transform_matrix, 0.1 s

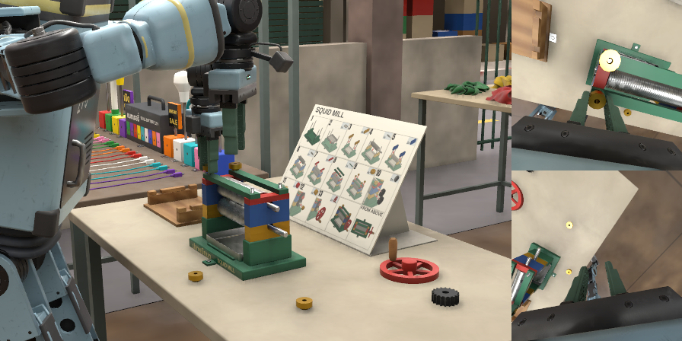R 397 -357 315, -1 0 -100, -26 -97 0, 30. L 330 68 185, 0 0 -100, 53 -85 0, 27. Base. Camera 421 -1522 544, 1 97 -23, 100 -1 -2
right matrix: 0.965 -0.260 -0.006 0.397 -0.260 -0.965 -0.003 -0.357 -0.005 0.004 -1.000 0.315; gripper: 0.030
left matrix: 0.847 0.532 -0.003 0.330 0.532 -0.847 0.000 0.068 -0.003 -0.002 -1.000 0.185; gripper: 0.027
base: 0.000 0.000 0.000

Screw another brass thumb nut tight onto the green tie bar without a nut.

right matrix: 0.965 -0.260 -0.006 0.397 -0.261 -0.965 -0.003 -0.357 -0.005 0.005 -1.000 0.315
left matrix: 0.994 0.107 -0.003 0.331 0.107 -0.994 0.002 0.068 -0.003 -0.002 -1.000 0.184; gripper: 0.000
